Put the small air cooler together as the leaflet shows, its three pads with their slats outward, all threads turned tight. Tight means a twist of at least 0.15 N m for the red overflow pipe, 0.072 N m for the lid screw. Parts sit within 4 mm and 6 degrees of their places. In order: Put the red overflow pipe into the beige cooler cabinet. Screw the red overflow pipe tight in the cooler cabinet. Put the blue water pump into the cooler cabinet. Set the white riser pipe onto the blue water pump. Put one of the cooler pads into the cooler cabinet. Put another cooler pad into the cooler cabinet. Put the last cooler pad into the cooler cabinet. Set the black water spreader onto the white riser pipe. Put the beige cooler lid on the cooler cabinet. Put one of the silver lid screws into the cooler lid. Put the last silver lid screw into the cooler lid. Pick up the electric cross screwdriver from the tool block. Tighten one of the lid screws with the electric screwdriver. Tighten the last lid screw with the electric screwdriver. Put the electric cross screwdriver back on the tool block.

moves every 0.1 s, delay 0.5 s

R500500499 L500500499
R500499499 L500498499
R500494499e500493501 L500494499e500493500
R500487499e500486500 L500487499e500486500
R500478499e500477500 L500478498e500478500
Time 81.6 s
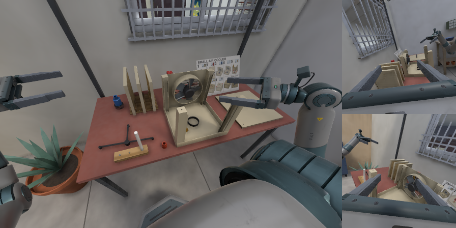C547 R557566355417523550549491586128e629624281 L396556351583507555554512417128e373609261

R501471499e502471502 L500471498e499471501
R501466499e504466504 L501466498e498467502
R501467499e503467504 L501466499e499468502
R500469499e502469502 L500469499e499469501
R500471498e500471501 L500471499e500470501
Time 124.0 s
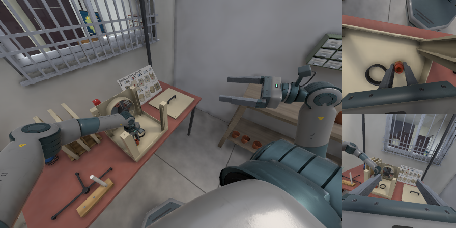C547 R557565355417523550549491586128e629623281 L438687360500600500467500405031e396578299

L500501499500509500500
hold
hold
hold
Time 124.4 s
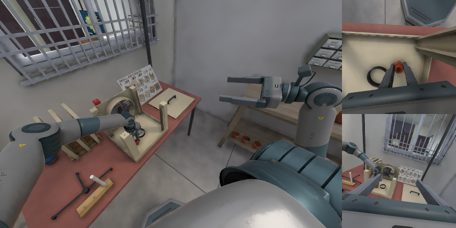C547 R557565355417523550549491586128e629623281 L438687360500600500455500411031e396578299

hold
L500500499501500500510
hold
hold
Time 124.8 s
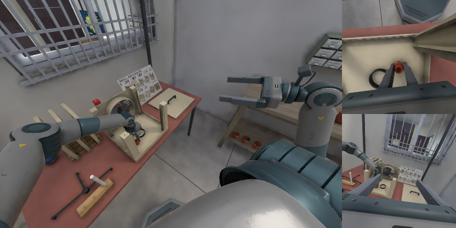C547 R557565355417523550549491586128e629623281 L438687360500600500446500416031e396578299

hold
hold
L499501499
L499499499
L499489499
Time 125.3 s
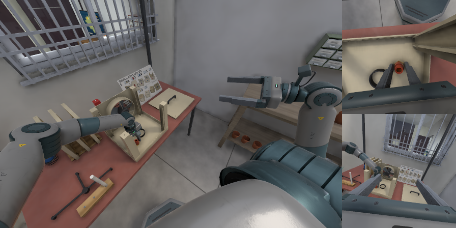C547 R557565355417523550549491586128e629623281 L439687359500600501446501416041e396578299

L498477498
L492461497500495499500
L483449493499489498500
L469441489499479497500
L456438485499471495500
L447438482499465494500e447457466
L444439478498462493504
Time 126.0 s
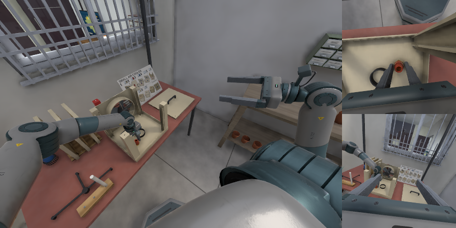C547 R557565355417523550549491586128e629623281 L438684360500600501446501416041e395576298

L446445472499462493500
L448453465499461493508
L451464456500461493500
L454472448501461493509
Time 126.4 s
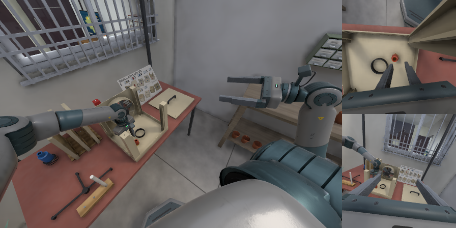C547 R557565355416523550549491586128e629623281 L431667357502600501462502408041e384565294

L458483438502461494500
L461492431502462494510e453491415
L463499425503462494500e459494411
L463503424503462494507
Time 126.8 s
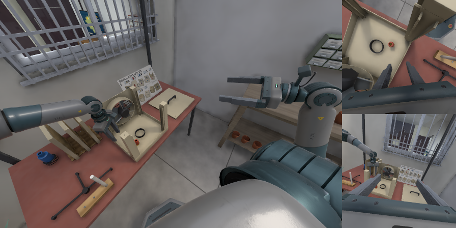C547 R557565355416523550549491587128e629623281 L414650350509600503502503400051e367553280

L461505429504461494500
L457505439504461495505
L451505453504461495500
L444505467505461496500
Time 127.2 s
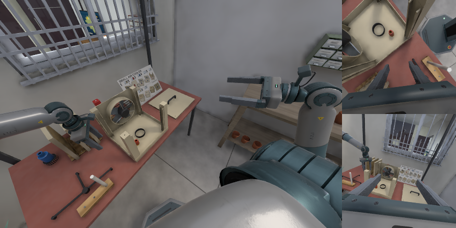C547 R557565355416523550549491587128e629623281 L400643333513599510543503410070e351548257

L436505484505461497500
L429505498506461499500e498503464
L423505513506462500500
L418504523506462501503
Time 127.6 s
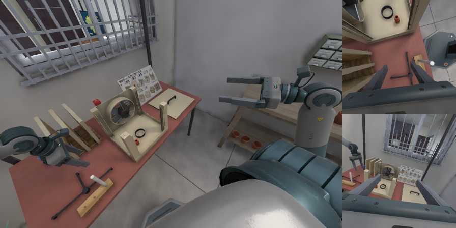C547 R557566355416523550549491587128e629624281 L387644311513597520576503436082e341549228

L415503531507461501500
L413503534507461501500
L412504534507461501500e501505526
L413504534507461502500e502505533
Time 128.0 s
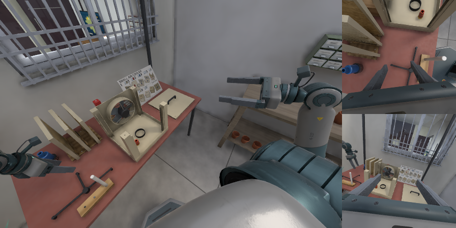C547 R557565355417523550549491586128e629623282 L369645304506595529596502473082e339552209

L416507533507461502500e503508540
L423512530507462503500e505511541
L441525522506464503500
L462536513505468504500
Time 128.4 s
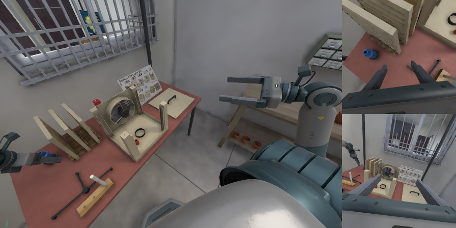C547 R557565355417523550549491586128e629623282 L343646312493593535599502515085e339553209

L481541506504475503500
L492536502503482503500
L498524501502489502500
L500513500
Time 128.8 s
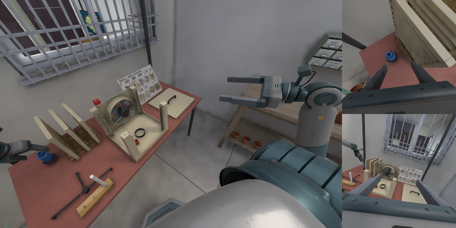C547 R557565355417523550549491586128e629623282 L316647322477591535584500554085e340555220

hold
hold
hold
hold
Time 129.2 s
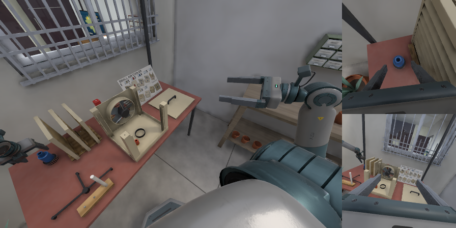C547 R557565355417523550549491586128e629623281 L306659325465589530564499577085e342562230

L497508502
L494517505499500500500
L489529509
L486537512
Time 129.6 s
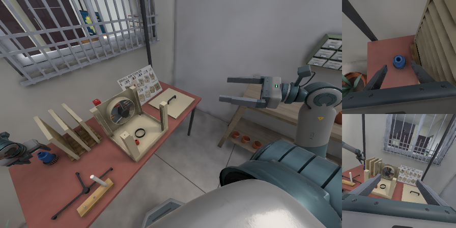C547 R557565355417523550549491586128e629623282 L306662325463588529560499580085e342564231

L484539512
L485536510500499501500e513522527
L488528508
L492520506
L494515504
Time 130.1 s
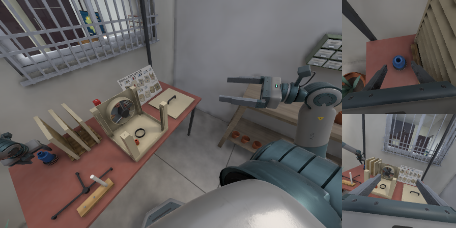C547 R557565355417523550549491586128e629623282 L304666327463588528560500580085e343567234

L495511503
L496508502
hold
hold
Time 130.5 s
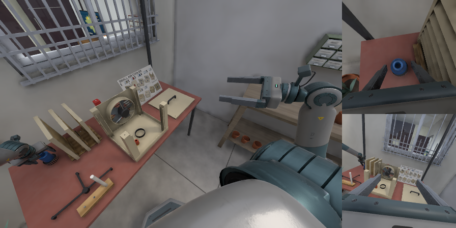C547 R557565355417523550549491586128e629623282 L300677330462589528560500580085e347574243

L500501499500500500460
L500500499500500500460
L500501499500500500460
hold
